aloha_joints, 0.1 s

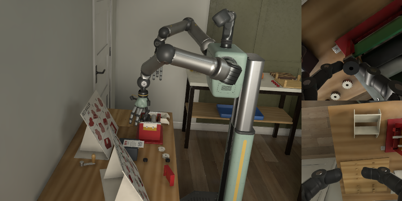R joints 138 55 -128 123 -78 23 62, 438 -302 309, 0 0 -100, 0 100 0, 27, tips 0 -23 129, 23 102 129, 0 21 130, -23 102 129. L joints 109 16 -126 100 -57 13 -136, 514 81 145, -1 0 -100, -62 -79 1, 22, tips 0 20 145, 23 -78 145, 0 -20 147, -23 -78 145. Torso joints 811. Base. Camera 449 1792 909, 1 -94 -35, -100 -3 6
[1.895, 0.272, -2.197, 1.738, -0.994, 0.229, -2.376, 0.18, 0.000, 0.020, 0.145, 0.023, -0.078, 0.145, 0.000, -0.020, 0.147, -0.023, -0.078, 0.145, 2.400, 0.956, -2.236, 2.152, -1.367, 0.395, 1.078, 0.21, 0.000, -0.023, 0.129, 0.023, 0.102, 0.129, 0.000, 0.021, 0.130, -0.023, 0.102, 0.129, 0.811, 0.000, 0.000, 0.000]

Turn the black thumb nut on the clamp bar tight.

[1.895, 0.274, -2.193, 1.738, -0.994, 0.230, -2.369, 0.17, 0.000, 0.020, 0.144, 0.023, -0.078, 0.145, 0.000, -0.019, 0.146, -0.023, -0.078, 0.145, 2.400, 0.956, -2.236, 2.152, -1.367, 0.395, 1.078, 0.21, 0.000, -0.023, 0.129, 0.023, 0.102, 0.130, 0.000, 0.022, 0.130, -0.023, 0.102, 0.130, 0.811, 0.000, 0.000, 0.000]
